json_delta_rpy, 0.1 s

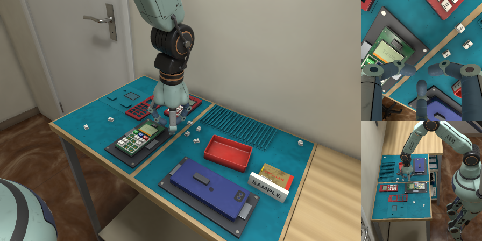R 447 -64 50, 0 0 -100, 23 -97 0, 24, tips 0 -20 133, 17 10 133, -17 10 132. Base. Camera 34 -376 471, 66 44 -61, 58 -81 4

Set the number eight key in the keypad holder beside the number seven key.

{"arm": {"position": {"x": 11.1, "y": -7.9, "z": -6.7}, "rotation": {"roll": 0.0, "pitch": -0.1, "yaw": -5.2}}}
